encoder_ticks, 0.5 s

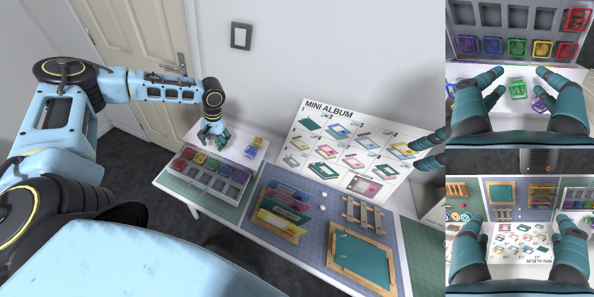R joints 157 52 -120 109 -46 103 142, 357 -220 1231, 0 0 -100, 0 100 0, 112, tips 19 -66 131, 19 66 131, -19 66 131, -19 -66 131. L joints 102 55 -113 106 93 -76 -39, 461 246 927, -1 1 -100, -4 100 1, 49, tips 19 32 130, 19 -33 131, -19 -33 131, -19 33 131. Torso joints 709. Base. Head 27 52. Camera 121 34 1402, 55 28 -79, 45 -89 0
3836,2637,683,3291,1526,3218,3659,112,19,-66,131,19,66,131,-19,66,131,-19,-66,131,3211,2677,757,3253,3108,1182,1607,49,19,32,130,19,-33,131,-19,-33,131,-19,33,131,709,0,0,2048,2354,2640

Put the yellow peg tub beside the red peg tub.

3837,2638,683,3292,1527,3218,3660,112,19,-66,131,19,66,131,-19,66,131,-19,-66,131,3133,2303,817,2853,3188,1179,1599,49,19,33,130,19,-33,131,-19,-33,131,-19,33,131,709,0,0,2048,2354,2639
